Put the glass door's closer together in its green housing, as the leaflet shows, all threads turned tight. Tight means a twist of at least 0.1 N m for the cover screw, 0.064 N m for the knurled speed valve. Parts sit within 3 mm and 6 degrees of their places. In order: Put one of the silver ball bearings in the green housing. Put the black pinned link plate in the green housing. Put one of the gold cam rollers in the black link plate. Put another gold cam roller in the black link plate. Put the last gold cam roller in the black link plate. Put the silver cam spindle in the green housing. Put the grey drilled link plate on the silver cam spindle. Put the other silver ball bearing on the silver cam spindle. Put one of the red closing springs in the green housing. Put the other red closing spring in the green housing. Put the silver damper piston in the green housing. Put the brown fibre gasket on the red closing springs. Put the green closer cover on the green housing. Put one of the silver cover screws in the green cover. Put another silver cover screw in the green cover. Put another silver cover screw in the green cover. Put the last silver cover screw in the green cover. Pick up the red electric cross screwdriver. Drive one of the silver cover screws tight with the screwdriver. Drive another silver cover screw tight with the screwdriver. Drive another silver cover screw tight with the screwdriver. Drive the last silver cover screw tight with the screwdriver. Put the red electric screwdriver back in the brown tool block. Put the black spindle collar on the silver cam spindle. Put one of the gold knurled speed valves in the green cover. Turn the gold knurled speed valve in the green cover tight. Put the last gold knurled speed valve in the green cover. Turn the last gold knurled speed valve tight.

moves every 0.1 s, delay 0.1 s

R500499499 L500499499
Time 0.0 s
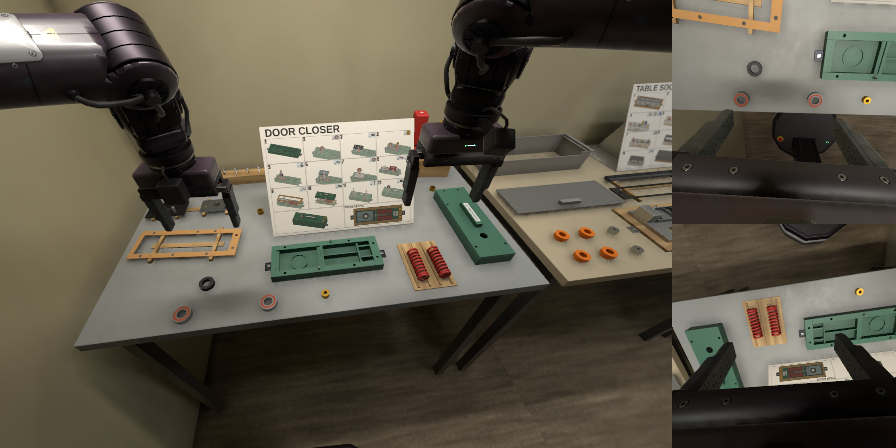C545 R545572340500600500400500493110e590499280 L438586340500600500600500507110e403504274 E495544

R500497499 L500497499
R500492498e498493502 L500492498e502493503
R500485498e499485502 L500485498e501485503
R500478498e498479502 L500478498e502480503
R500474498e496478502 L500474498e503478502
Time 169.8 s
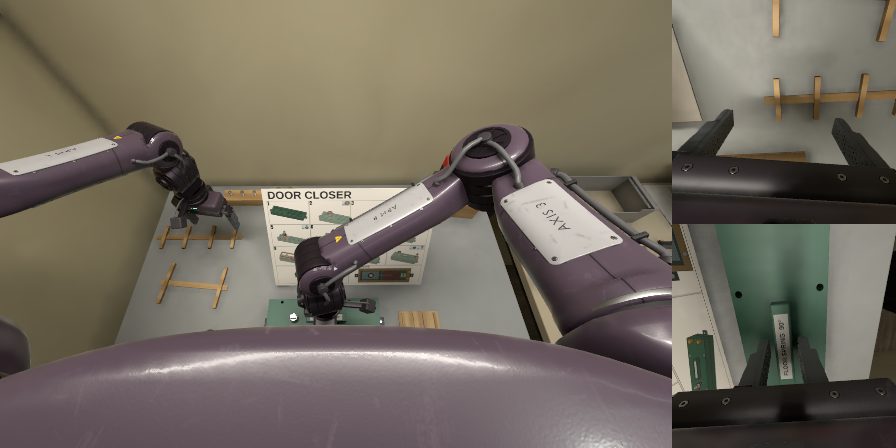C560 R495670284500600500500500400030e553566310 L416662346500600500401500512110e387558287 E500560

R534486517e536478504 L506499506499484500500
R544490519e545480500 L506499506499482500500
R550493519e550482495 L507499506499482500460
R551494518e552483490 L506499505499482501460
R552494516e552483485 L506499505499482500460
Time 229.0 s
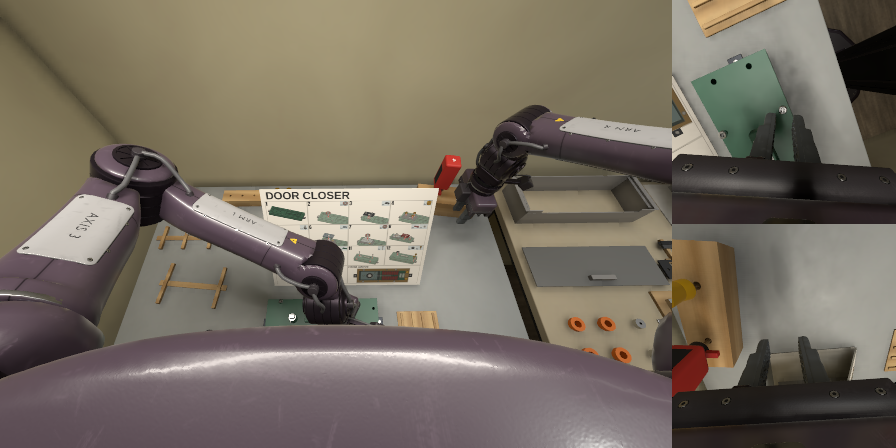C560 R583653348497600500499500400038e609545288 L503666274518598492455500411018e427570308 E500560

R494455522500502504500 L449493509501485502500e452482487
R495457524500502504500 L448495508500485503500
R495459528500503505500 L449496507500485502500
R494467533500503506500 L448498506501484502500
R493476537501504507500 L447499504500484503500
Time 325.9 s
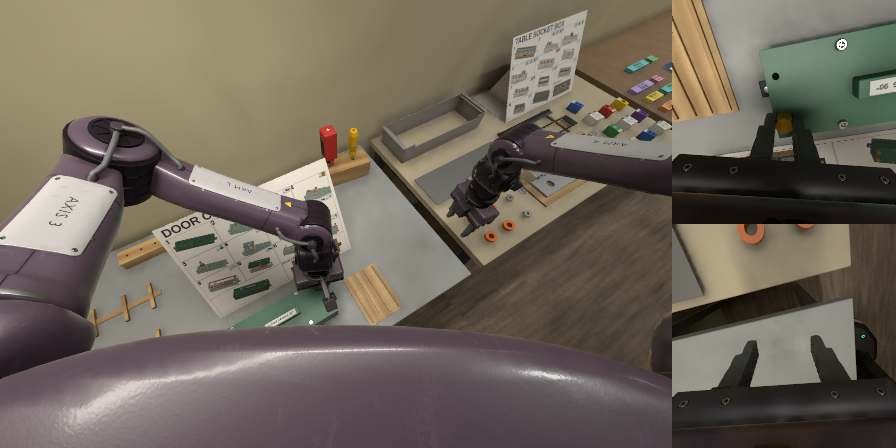C560 R585662343500600500536500407058e610548288 L489673304500600500401500486018e429560311 E500560

L499499496500550500500e506493502
L498499496500550500500e503499500
L498499496500551500500e501500500
L498499497500551500500e498501500
L498499497500551501500e501501500
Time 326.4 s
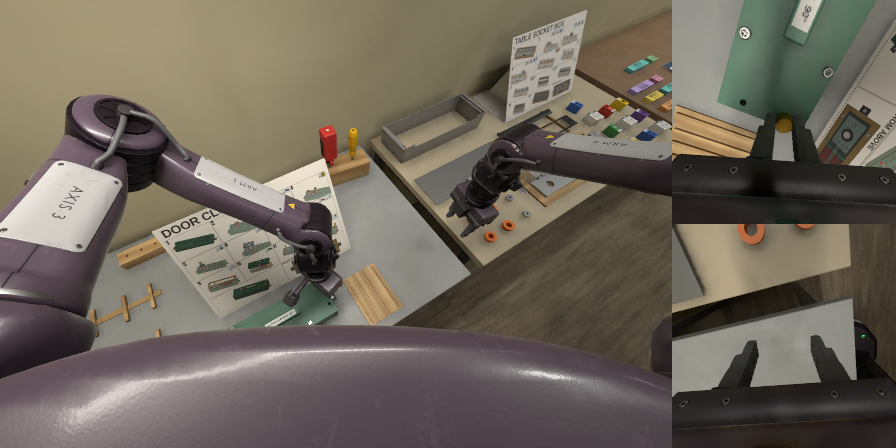C560 R584662343500600500536500407058e610548288 L489674304501600501432500574018e432556312 E500560

L498499497500551501500e501501500
L497499497500551500500e500499500
L497499497500551500500e501500500
L497499498500550501500e501501500
L497499498500550501500e500501500
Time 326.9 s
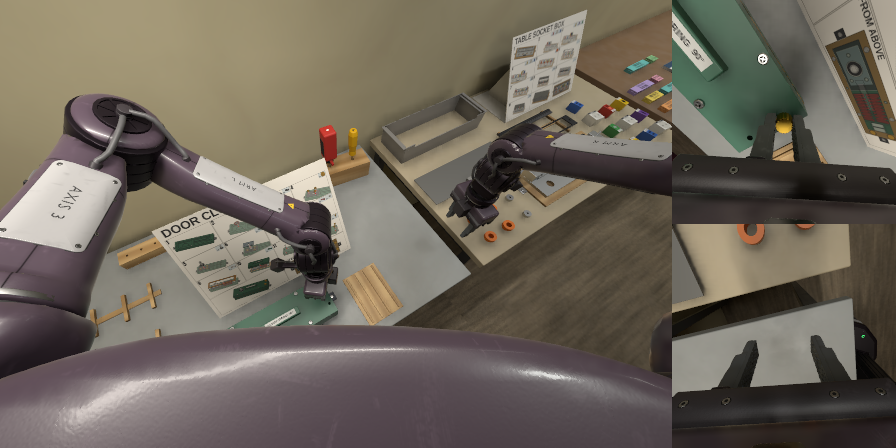C560 R584662343500600500536500407058e610548288 L489674303501600500523500597017e432556312 E500560

L497499498500547501500e502498501
L497499498500529501500
L498499498500510500500
hold
hold
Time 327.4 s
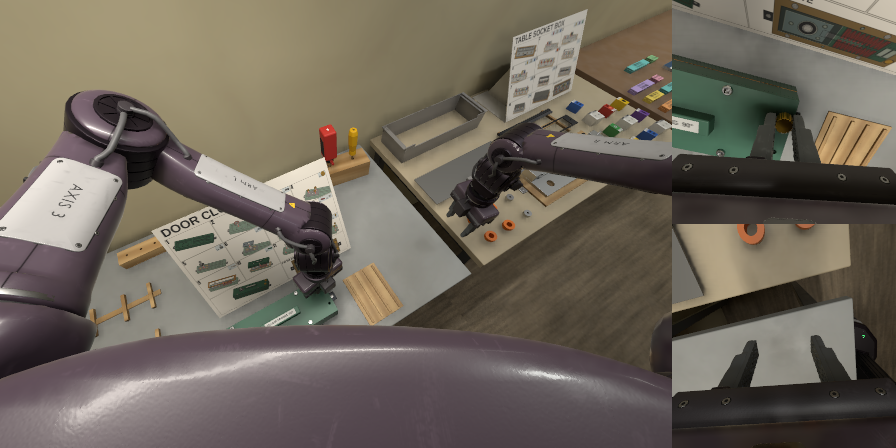C560 R584662343500600500536500407058e610548288 L489673303501600500577500563017e432555312 E500560

L498499499501499500510
hold
hold
hold
hold
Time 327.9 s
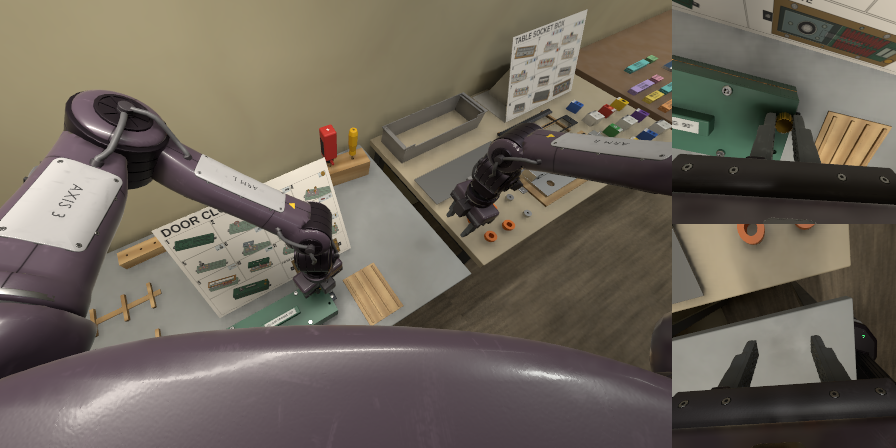C560 R584662343500600500536500407058e610548288 L489673303500600500577500563024e433555312 E500560

L498499499500500500500
L499499499500496500500
L500499499500478500500
L500500499500459500500
L499500499500451500500
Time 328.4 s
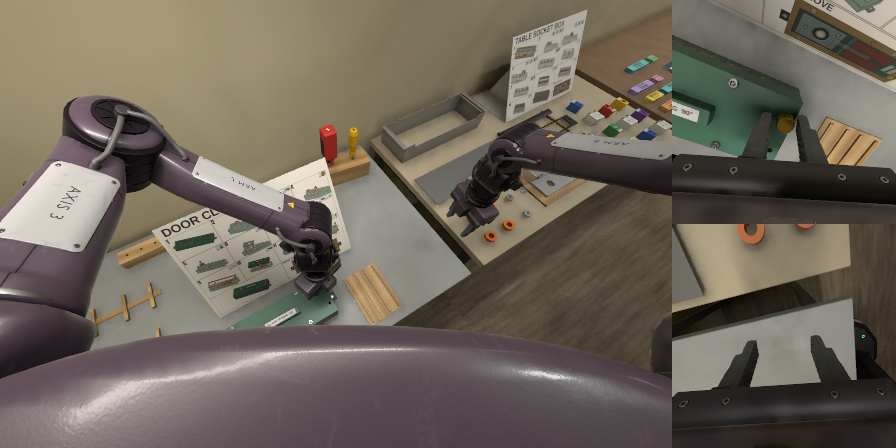C560 R585662343500600500536500407058e610548288 L489673303500600500561500580027e431556312 E500560

L498500499500450500500
L499499499500450500500
L499499499500449500500
L499500499500449500500
L499500499500450500500
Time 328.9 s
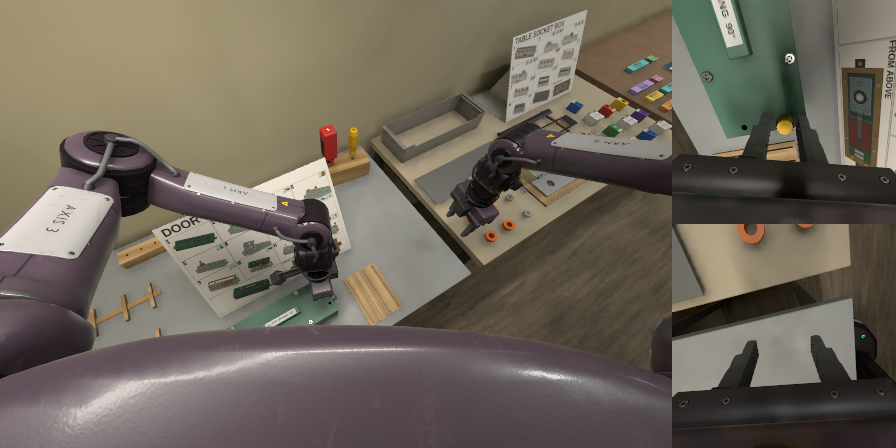C560 R585662343500600500536500407058e610548288 L489673303500600500468500595027e425566309 E500560

L499500499500450500500
L500499499500450500500
L499499499501449500500
L499500499501449500500
L499500499500449500500
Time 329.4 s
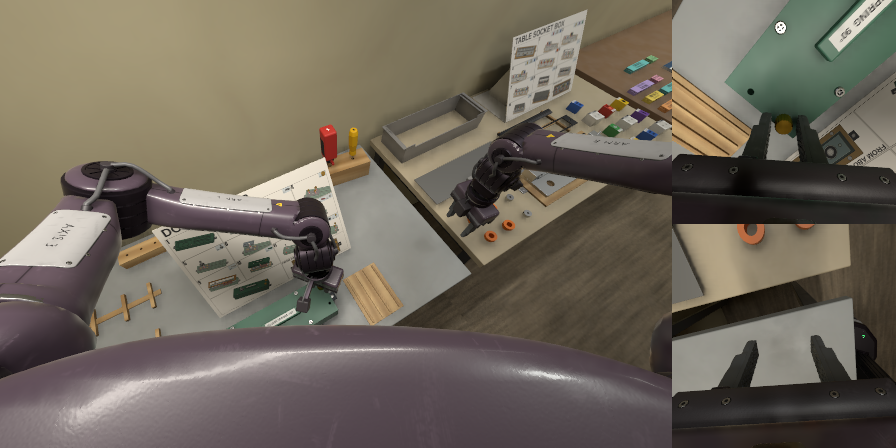C560 R585662343500600500536500407058e610548288 L489673303500600500404500528027e421574304 E500560

L499499499500449500500
L499500499500450500500e499510494
L499500499500450500500
L499499499500449500500e501503498
L499499498500449500500e501500500
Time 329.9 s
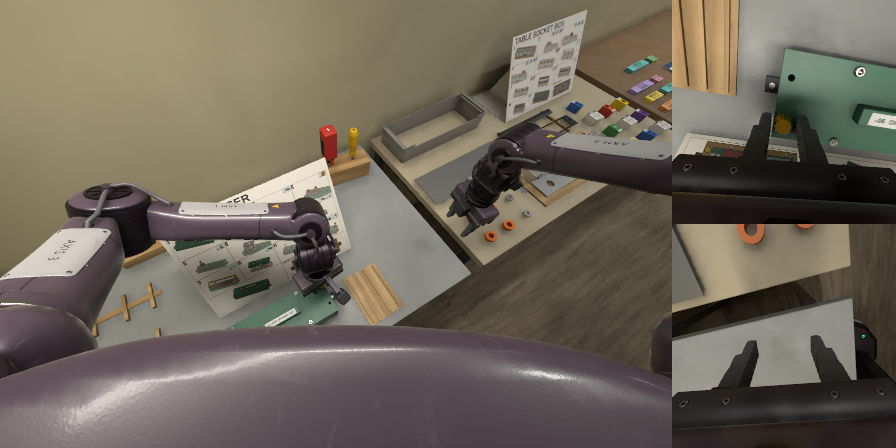C560 R585662343500600500536500407058e610548288 L489673303500600500423500436027e418581300 E500560

L500500499500450500500e502498502
L499500499500450500500e501501500
L499499499500449500500e501498501
L499499498500449500500
L499499499500449500500e500501500
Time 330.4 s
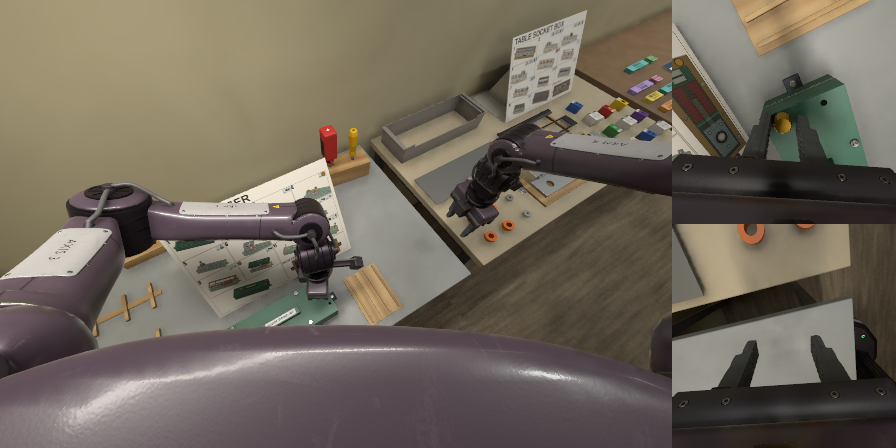C560 R585662343500600500536500407058e610549288 L489674303500600500510500400027e419582300 E500560

L499500499500450499500e500499501
L500499500500450499500e501498502
L499500498500453500500e501499501
L499500499500471500500
L499499499500490500500
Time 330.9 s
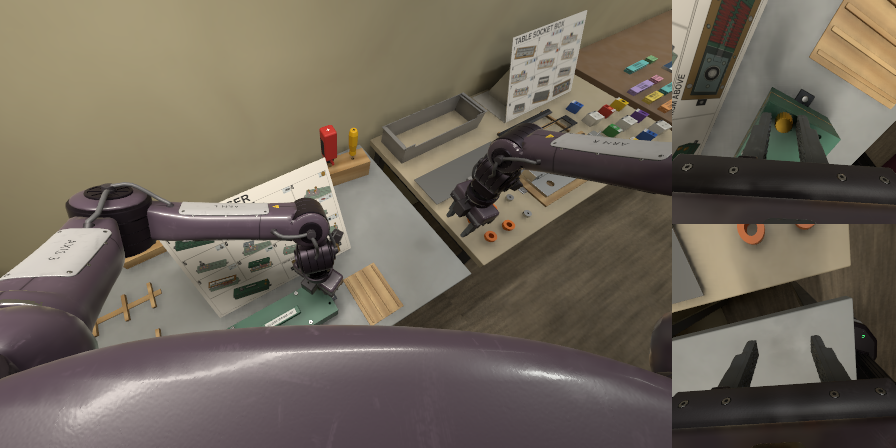C560 R585662343500600500536500407058e610548288 L489673303500600500584500446027e419582300 E500560

hold
L499499498500500500473
hold
L499500499
hold
hold
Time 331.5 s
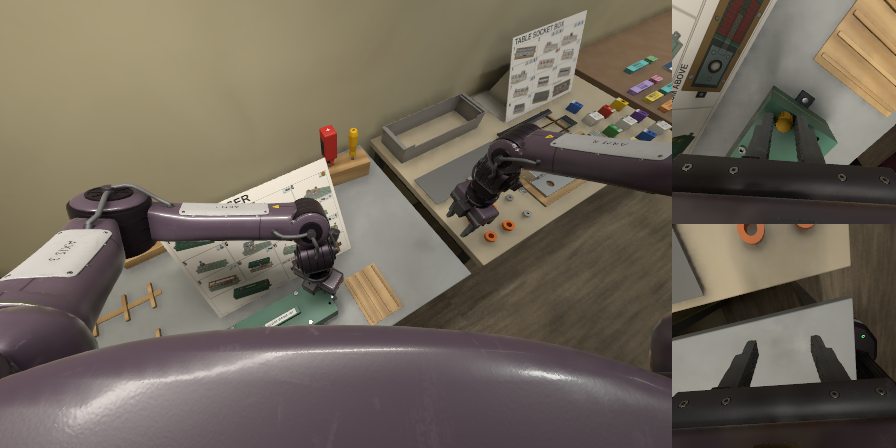C560 R585662343500600500536500407058e610548288 L489673303500600500586500450019e419582300 E500560

hold
L499500499500504500500
L499500499500522500500
L499500499500541500500
L500500499500549500500e505487509
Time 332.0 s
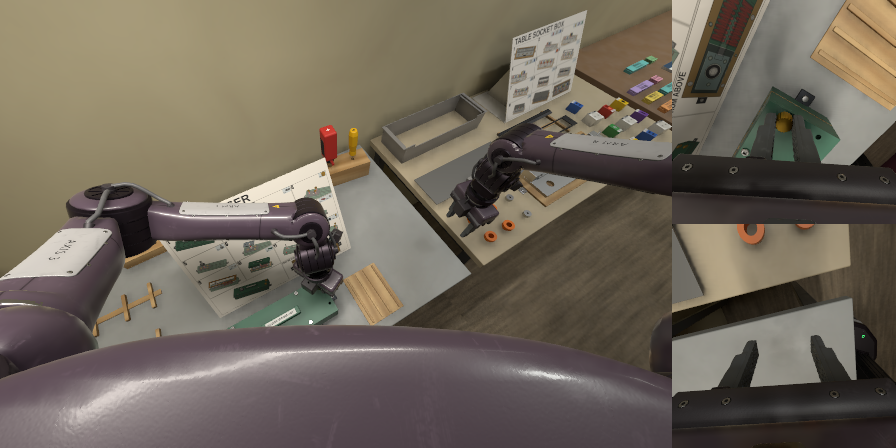C560 R585662344500600500536500407058e610548288 L489673304500600500578500437018e419581301 E500560

L500500499500550500500
L500500498500551500500
L500500498500551500500e507485509
L500500498500550500500
L500500498500550500500
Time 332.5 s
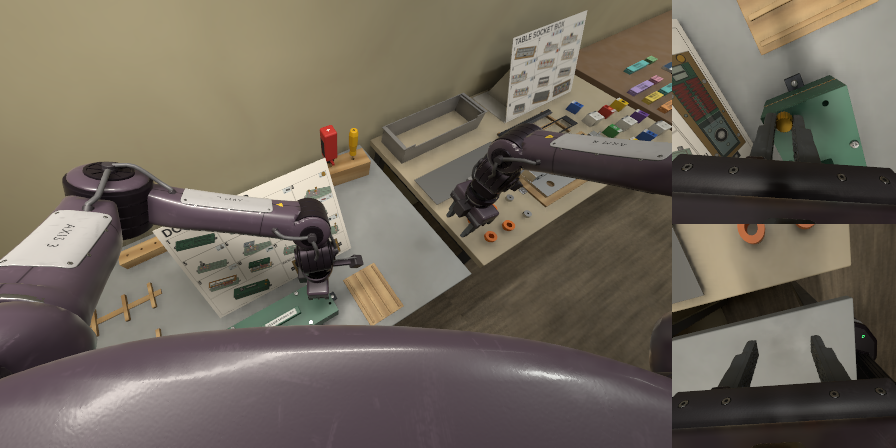C560 R585662343500600500536500407058e610548288 L489673304500600500493500400018e422574305 E500560

L500500497500551500500
L500500497500551500500e510484508
L500500497500551500500
L500499496500550500500
L499499496500551500500
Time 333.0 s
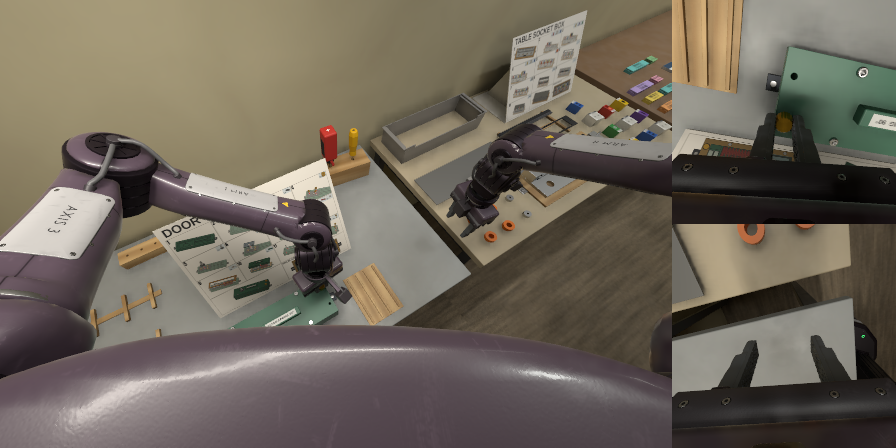C560 R585662343500600500536500407058e610549288 L489674304500600500414500449018e426566309 E500560

L499499496500551500500e513482507
L499499496500551500500e515480507
L499499496500551500500e512487504
L498499496500551500500e506495501
L498499496500551500500e502500500
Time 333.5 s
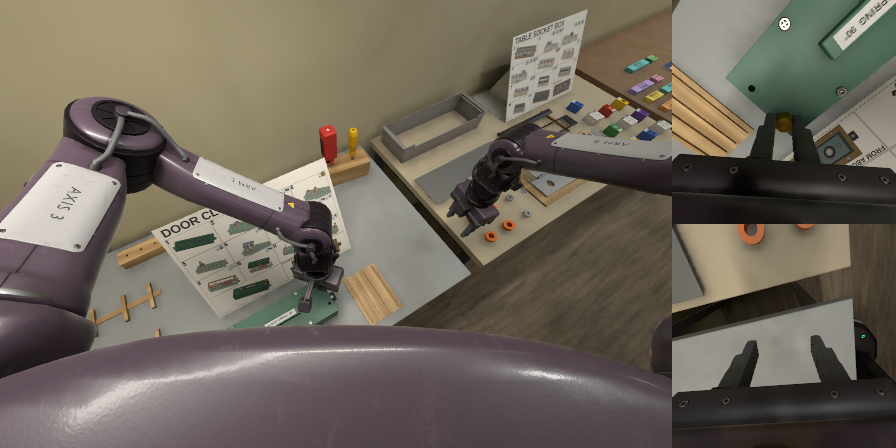C560 R584662343500600500536500407058e610548288 L489673304500600501409500543018e432557312 E500560

L498499496500550501500e501499501
L498499497500551501500e501501500
L497499497500551501500e500500500
L497499497500551501500e502497501
L497499497500550501500e501501500
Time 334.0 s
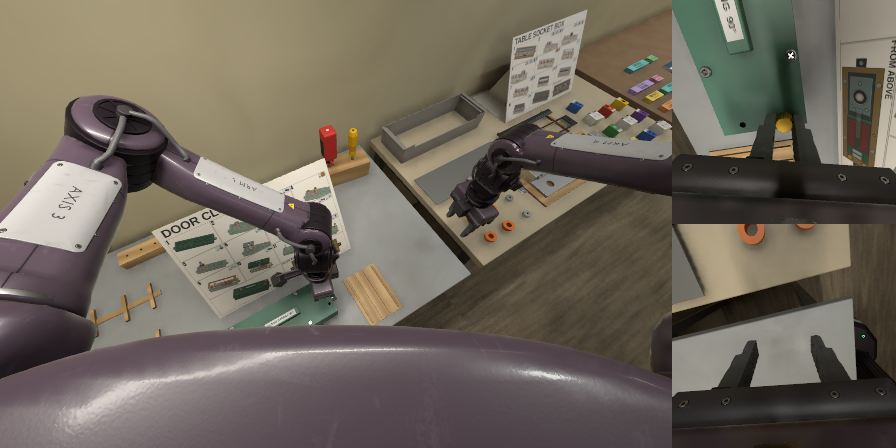C560 R584662343500600500536500407058e610548288 L489674303501600500485500599018e432556312 E500560

L497499498500550501500e499504499
L497499498500551501500e502498501
L497499498500547500500
L497499498500529501500
hold
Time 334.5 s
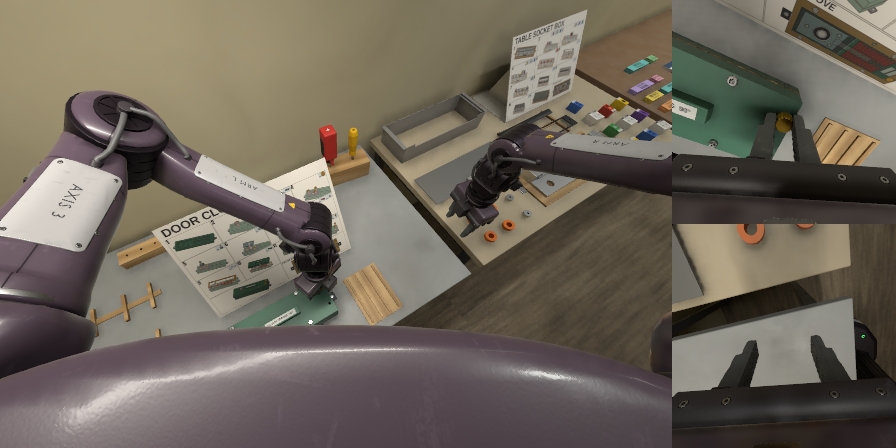C560 R584662343500600500536500407058e610548288 L489673303501600500571500570018e433555313 E500560

hold
L497499499500500500500
hold
hold
L497499499500499501510
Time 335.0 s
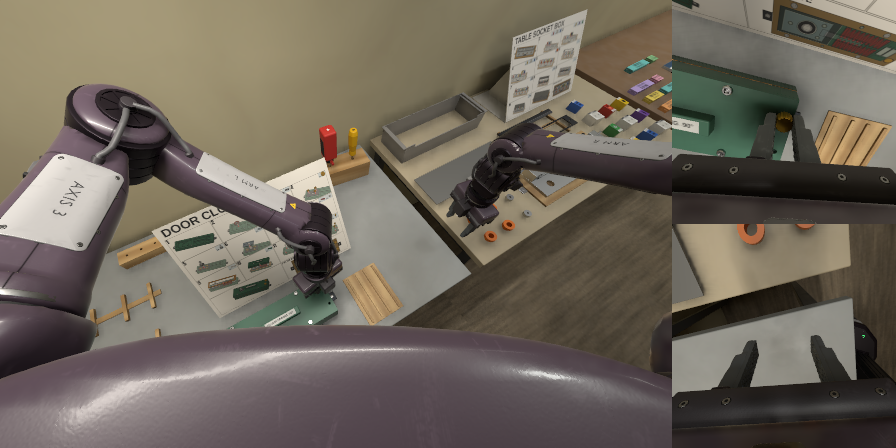C560 R584662343500600500536500407058e610548288 L489673303501600500578500563018e434554313 E500560

hold
hold
hold
L499499499
hold
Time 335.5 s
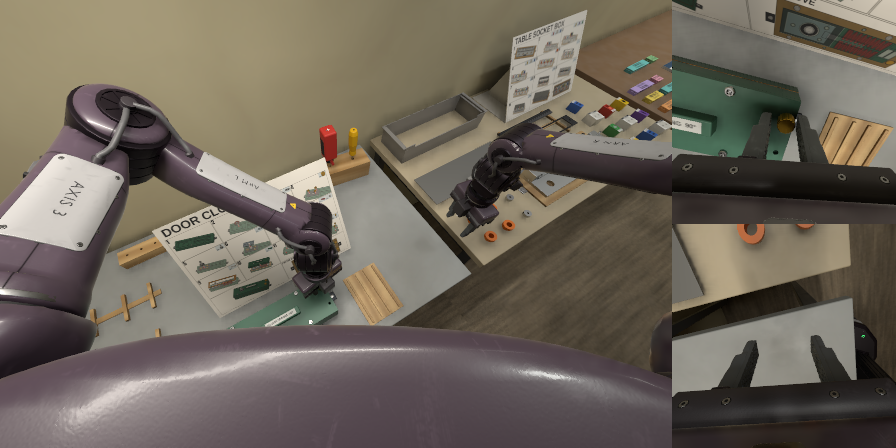C560 R584662343500600500536500407058e610548288 L489673303500600500577500564028e434554313 E500560

L500499499500496500500
L500499499501478500500
L499500499501460500500
L498500499500451499500
L498499499500450499500
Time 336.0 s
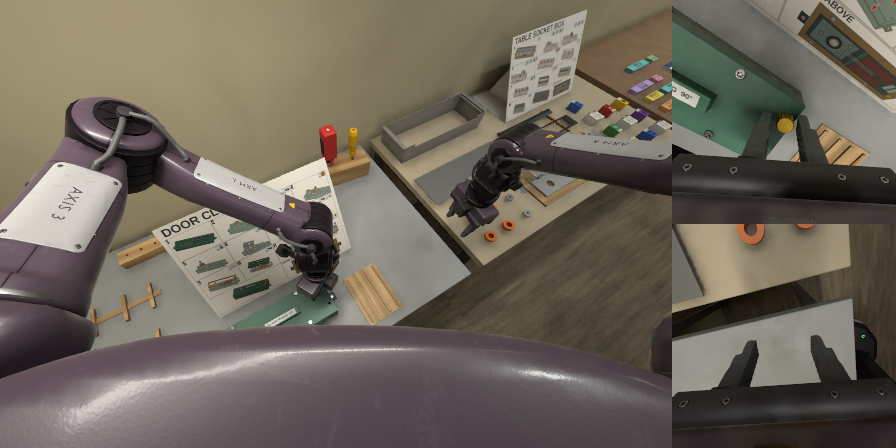C560 R584662343500600500536500407058e610548288 L489673303500600500544500590028e432557312 E500560

L499500499500450500500
L500500499500449500500
L500499499500449500500
L499499499500450500500
L499500499500450500500
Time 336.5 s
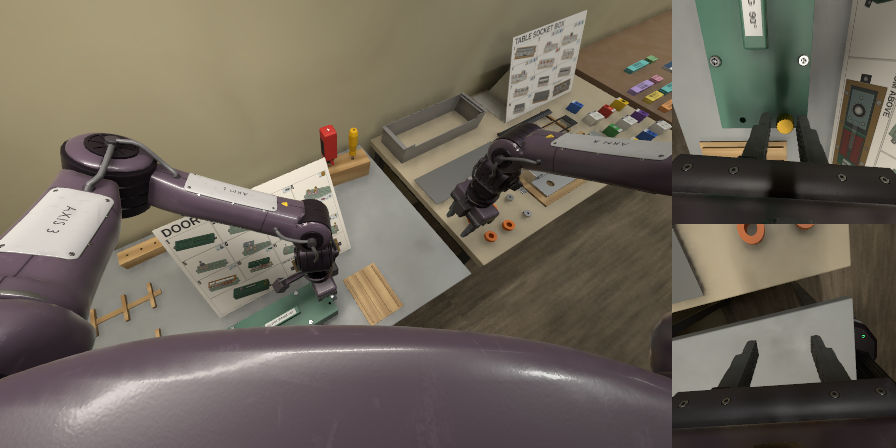C560 R585662343500600500536500407058e610548288 L489673303500600500451500587028e425566309 E500560

L499500499500449500500
L499500499500449500500
L499500499500450500500
L499500499500450500500e497511494
L499499499500449500500
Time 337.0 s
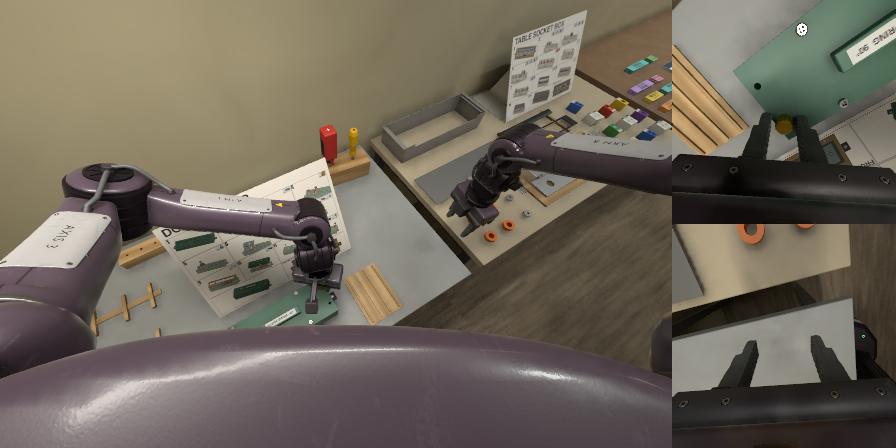C560 R585662343500600500536500407058e610548288 L489673303500600500400500509028e421575304 E500560

L499499499500449500500
L499500498500450500500
L499500499500450500500
L499500499500449500500e501502499
L499499499500449500500
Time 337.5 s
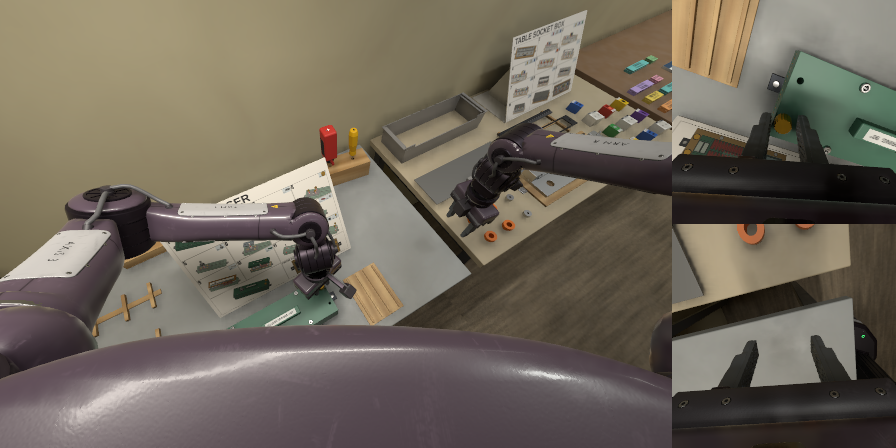C560 R585662343500600500536500407058e610548288 L489673303501600500437500422028e418582300 E500560

L500499499500450500500e502498502
L499500498500450500500e502499501
L499499500500450500500e502497502
L498500499499449500500e501500500
L499499499500449500500e501498502
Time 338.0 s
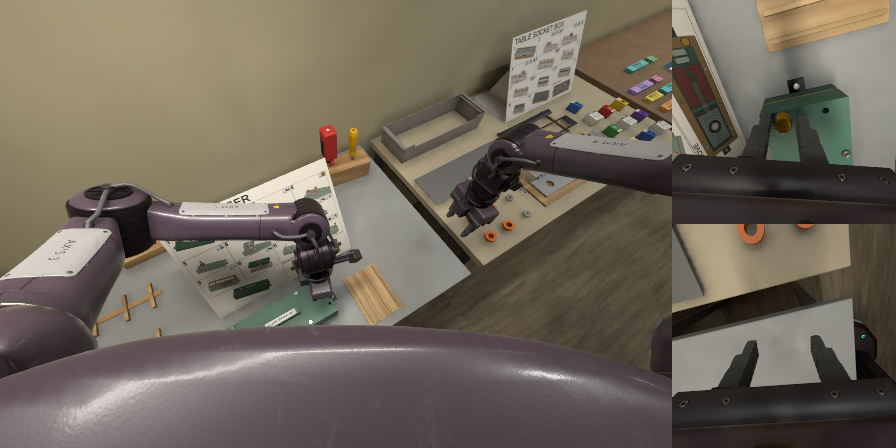C560 R585662343500600500536500407058e610548288 L489674304500600500529500404028e419582300 E500560

L499499498500450500500
L499499499500454500500e500502499
L499500499500471500500
L500499500500490500500
hold
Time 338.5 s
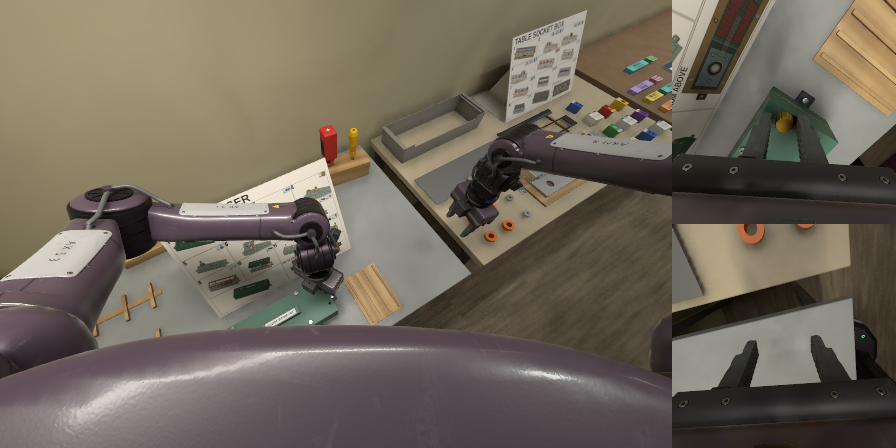C560 R585662343500600500536500407058e610548288 L489673303500600500586500449028e419582300 E500560

L499500499500500499472
hold
hold
hold
L499499499
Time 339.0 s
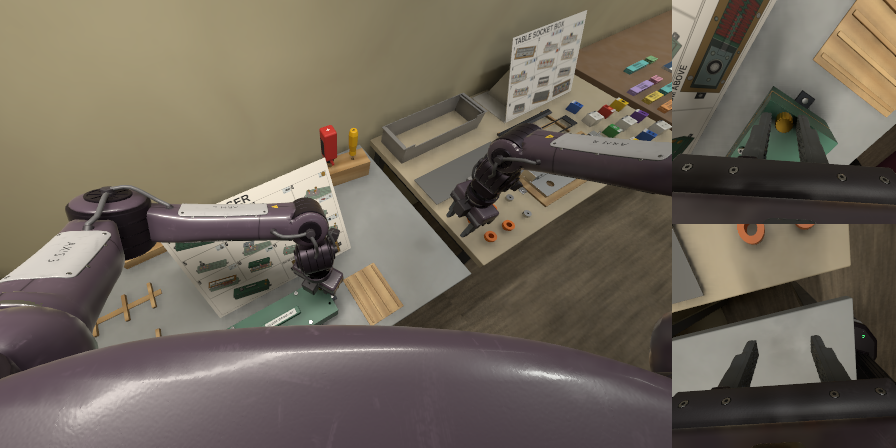C560 R585662343500600500536500407058e610548288 L489674303501600500586499449021e418582300 E500560

hold
L499499499500504500500
L499499499500522500500
L499499499501541500500e505488509
L499499499501548500500
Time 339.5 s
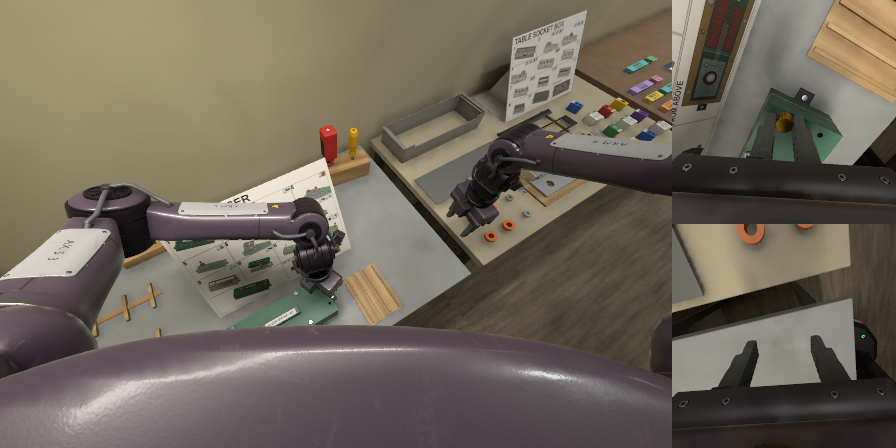C560 R585662343500600500536500407058e610548288 L489673304501600500572499431018e418582300 E500560

L500499498500550500500
L500499498500551500500
L500499498500551500500e508485509
L500499498501551500500
L500499498501551500500
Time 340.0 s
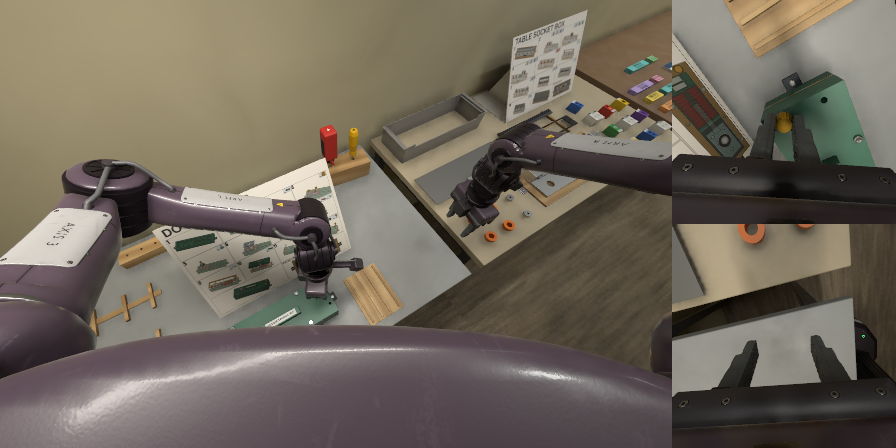C560 R585662343500600500536500407058e610548288 L489674304500600500484500401018e421574305 E500560

L500499497500550500500e509483509
L500499497500550500500
L500499497500551500500
L500499497500551500500
L499499497500551500500
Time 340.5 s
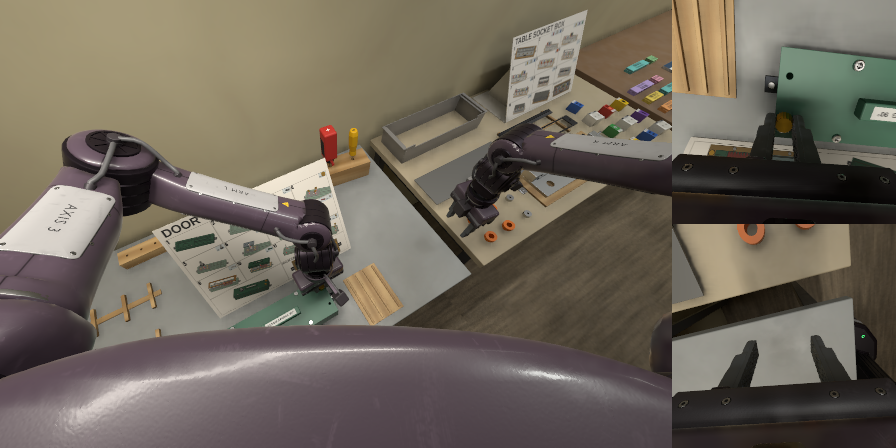C560 R585662343500600500536500407058e610548288 L489674304500600500409500458018e426566309 E500560

L499499496500551500500e512481507
L499499496500551500500
L499499496500551500500
L498499496500551500500e505493502
L498498496500550500500e500500500
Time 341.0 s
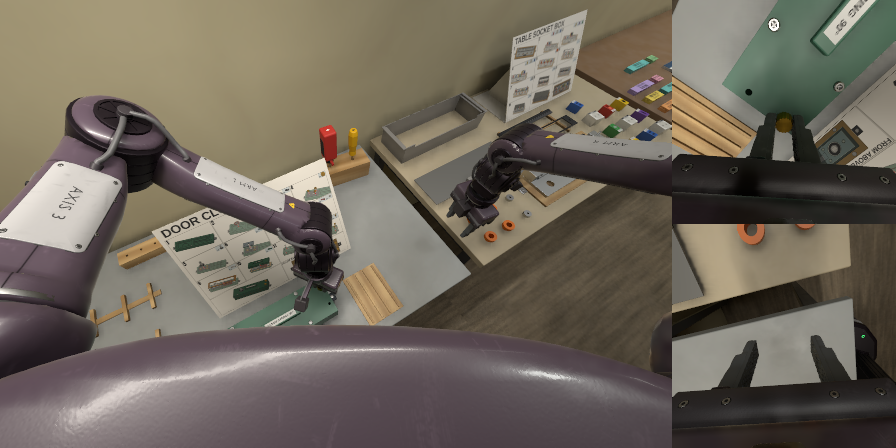C560 R584662343500600500536500407058e610548288 L489674304500600500414500551018e432557312 E500560

L498498497500550500500e502500500
L498498497500551500500e501499500
L498498497500552501500e500501500
L499498498500551501500e502501500
L500498498500551500500e501500500
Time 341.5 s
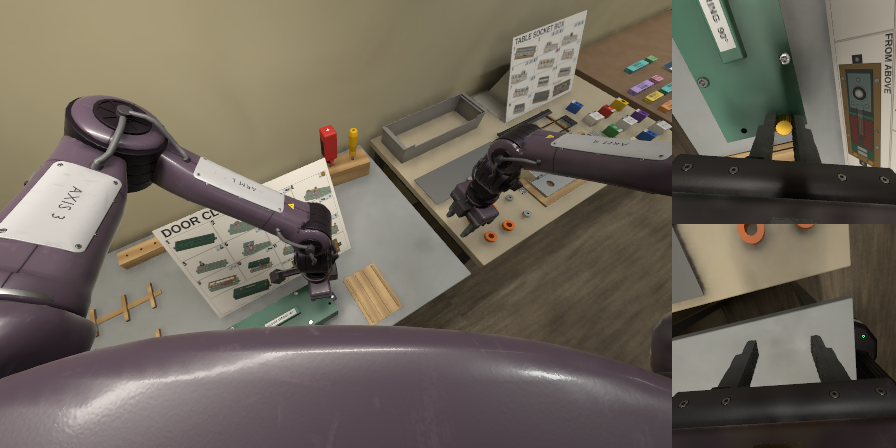C560 R585662343500600500536500407058e610548288 L489674304500600500493499600018e432556312 E500560

L500499498500552500500e502497501
L500499497499552500500e502497501
L500499497499548500500
L499499497500529500500
L498499498500511500500
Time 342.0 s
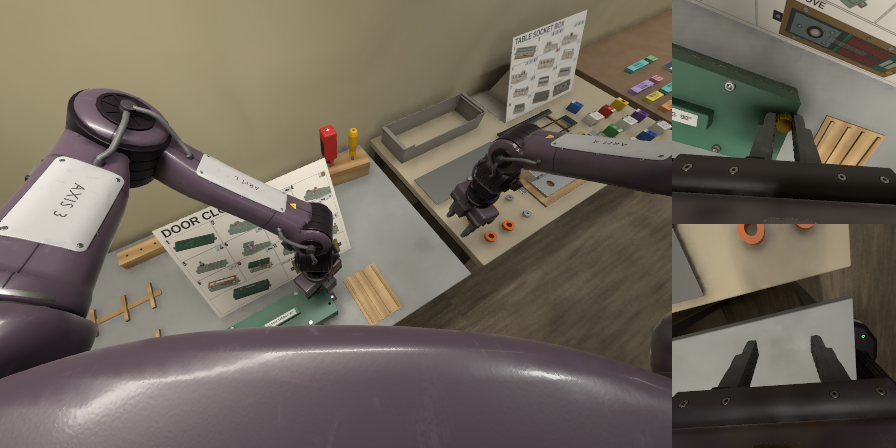C560 R585662343500600500536500407058e610548288 L489674303500600500574500567018e434555312 E500560

hold
hold
L498499498500500500510
L498499498500500500508
hold
hold
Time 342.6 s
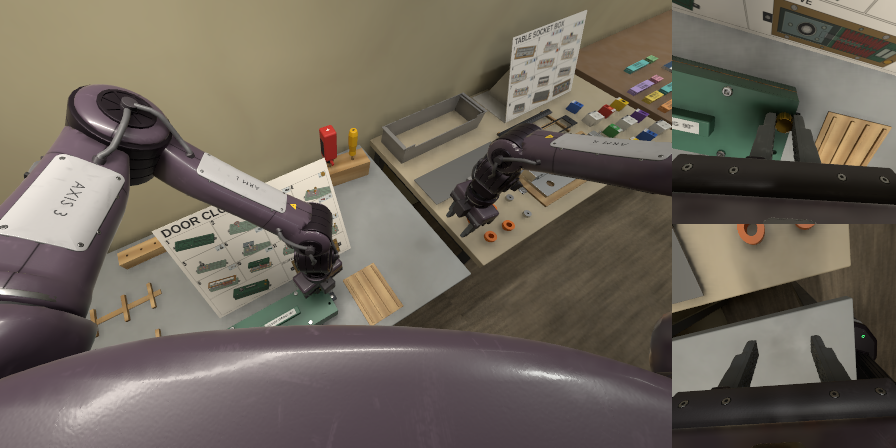C560 R584662343500600500536500407058e610548288 L489674303500600500578500563023e434554313 E500560

hold
hold
hold
hold
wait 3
L497486501500499500500
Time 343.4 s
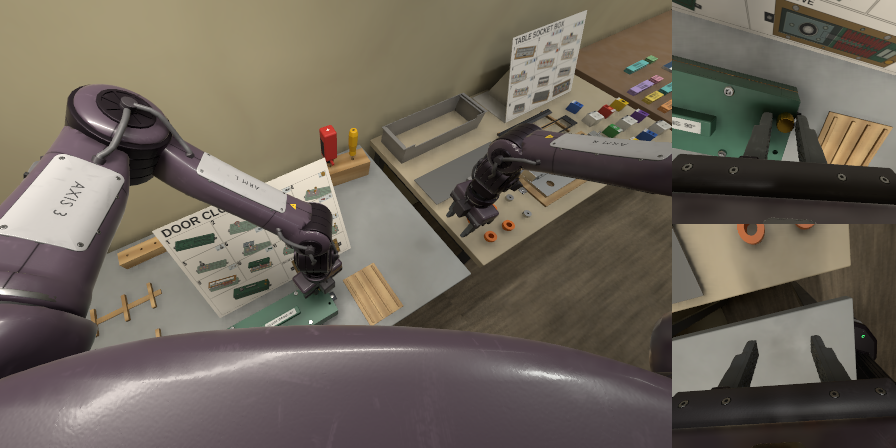C560 R585662343500600500536500407058e610548288 L489673303500600500577500563026e434554313 E500560

L494471504500499500507
L486463513501498500500
L476461520501496501500
L472461524501495501500
L470463526501496501500
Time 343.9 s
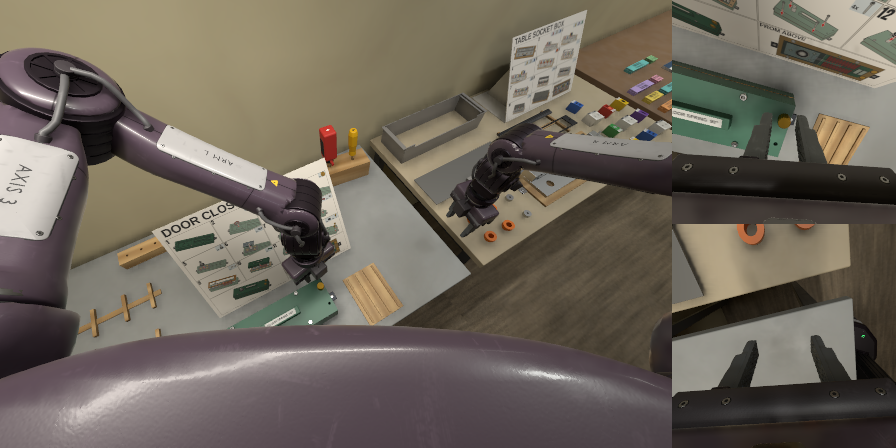C560 R584662343500600500536500407058e610548288 L483659309500600501575500566026e425542312 E500560

L470463526501496502500
L471462526501495502500
L471463525501495502500
L469463525502495502500
L469463525502496502500
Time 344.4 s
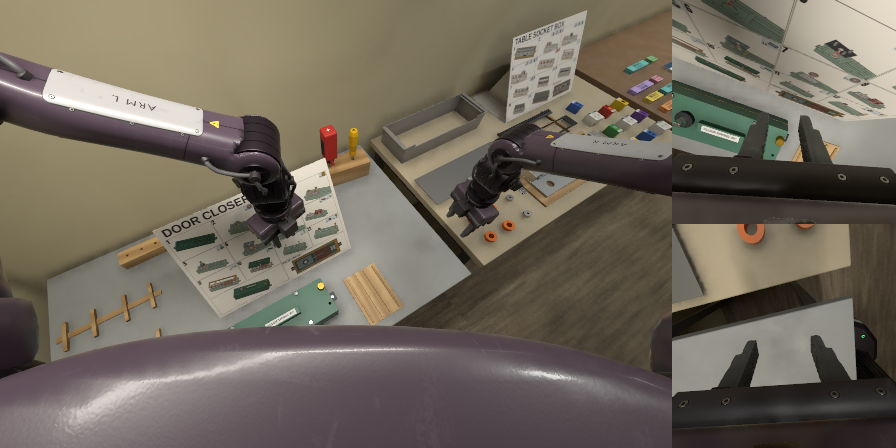C560 R585662343500600500536500407058e610548288 L467638324497600503569500573033e410527304 E500560

L468464524501496502500
L464469525501495502500
L460477527501494502500
L456489527502493502500
L453499526502493502500
